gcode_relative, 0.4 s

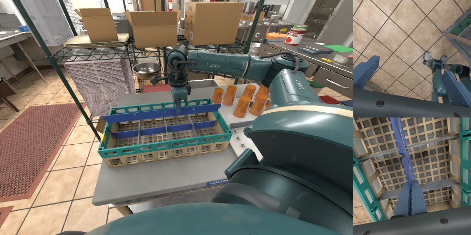R 429 -340 165, 0 -1 -100, 87 -50 0, 2. L 374 433 257, 0 0 -100, 0 -100 0, 110. Base. Head -40 42. Camera 94 -53 518, 57 -48 -67, -64 -77 0

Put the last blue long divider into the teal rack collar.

T1 G91 G1 X0.2 Y0.0 Z-9.4 A0.3 B0.4 C0.0 S0.0
